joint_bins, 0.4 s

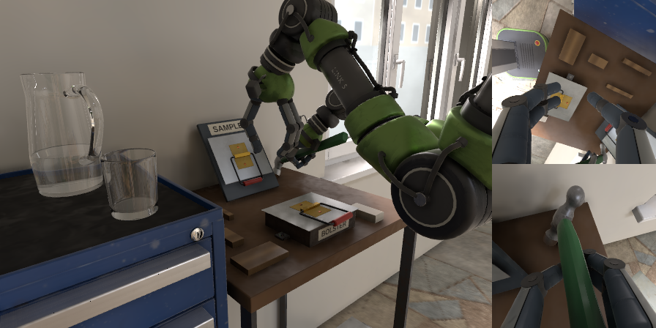R joints 18 7 98 31 -69 89, 626 -366 58, 45 -33 -83, -52 -85 6, 0, tips 0 -1 141, 12 3 144, -12 1 143. L joints -28 16 120 -18 -99 -161, 512 28 204, 0 0 -100, 100 -1 0, 39, tips 0 29 146, 12 -28 147, -12 -27 146. Torso joints 638. Base. Camera 206 616 360, 50 -82 -28, -85 -52 -2

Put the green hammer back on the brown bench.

135 127 123 141 136 126 0 128 129 128 128 128 128 128 128 128 128 128 128 128 128 128 79 128 128 128 128 128 128 128 128 128 128 128 128 128
